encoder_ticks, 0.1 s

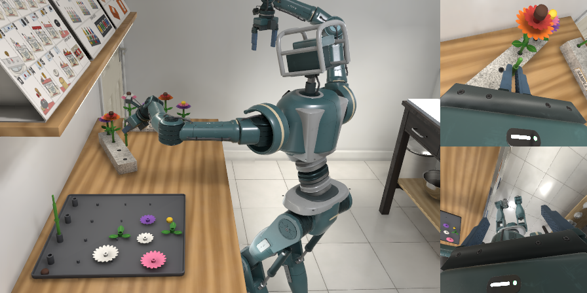R joints 160 15 -131 67 -26 108 -143, 395 -132 485, 0 0 -100, 0 -100 0, 110. L joints 93 60 -96 87 -127 58 60, 637 429 144, 67 26 -70, 37 -93 0, 9. Torso joints 386. Base. Camera -841 1236 899, 66 -61 -45, -66 -75 4
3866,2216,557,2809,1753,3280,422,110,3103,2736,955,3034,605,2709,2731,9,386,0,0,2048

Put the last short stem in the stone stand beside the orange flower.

3866,2215,557,2809,1753,3280,422,110,3099,2740,960,2998,623,2688,2693,0,386,0,0,2048
